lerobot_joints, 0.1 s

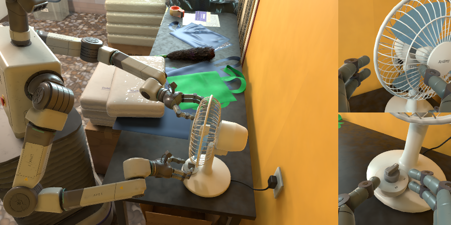R joints -32 17 43 120 -119 27 -122, 438 -557 57, 89 -23 -39, -19 -97 14, 46, tips 0 -32 145, 12 30 147, -12 31 147. L joints 85 -21 -87 49 -124 -6 -75, 540 -478 262, 31 -95 4, -95 -31 -2, 79, tips 0 49 146, 12 -48 147, -12 -48 147. Torso joints 189. Camera -55 -1037 991, 46 57 -68, 80 -60 4
{"right_j1.pos": -32.3, "right_j2.pos": 17.3, "right_j3.pos": 43.4, "right_j4.pos": 119.6, "right_j5.pos": -119.5, "right_j6.pos": 26.9, "right_j7.pos": -122.2, "right_grip.pos": 36, "right_thumb_x.pos": 0.0, "right_thumb_y.pos": -32.3, "right_thumb_z.pos": 145.5, "right_index_x.pos": 11.5, "right_index_y.pos": 30.4, "right_index_z.pos": 146.9, "right_middle_x.pos": -11.5, "right_middle_y.pos": 30.7, "right_middle_z.pos": 146.9, "left_j1.pos": 85.2, "left_j2.pos": -21.2, "left_j3.pos": -86.8, "left_j4.pos": 48.8, "left_j5.pos": -123.9, "left_j6.pos": -6.0, "left_j7.pos": -74.7, "left_grip.pos": 63, "left_thumb_x.pos": 0.0, "left_thumb_y.pos": 48.8, "left_thumb_z.pos": 145.8, "left_index_x.pos": 11.5, "left_index_y.pos": -47.7, "left_index_z.pos": 146.7, "left_middle_x.pos": -11.5, "left_middle_y.pos": -47.7, "left_middle_z.pos": 146.7, "t1.pos": 188.9}

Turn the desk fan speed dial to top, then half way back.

{"right_j1.pos": -31.8, "right_j2.pos": 17.9, "right_j3.pos": 43.0, "right_j4.pos": 118.5, "right_j5.pos": -119.2, "right_j6.pos": 26.5, "right_j7.pos": -122.5, "right_grip.pos": 36, "right_thumb_x.pos": 0.0, "right_thumb_y.pos": -32.5, "right_thumb_z.pos": 146.0, "right_index_x.pos": 11.5, "right_index_y.pos": 30.8, "right_index_z.pos": 146.9, "right_middle_x.pos": -11.5, "right_middle_y.pos": 30.8, "right_middle_z.pos": 147.1, "left_j1.pos": 85.3, "left_j2.pos": -21.4, "left_j3.pos": -86.9, "left_j4.pos": 48.6, "left_j5.pos": -124.0, "left_j6.pos": -6.1, "left_j7.pos": -74.5, "left_grip.pos": 64, "left_thumb_x.pos": 0.0, "left_thumb_y.pos": 49.0, "left_thumb_z.pos": 145.8, "left_index_x.pos": 11.5, "left_index_y.pos": -48.4, "left_index_z.pos": 146.7, "left_middle_x.pos": -11.5, "left_middle_y.pos": -48.4, "left_middle_z.pos": 146.7, "t1.pos": 188.9}
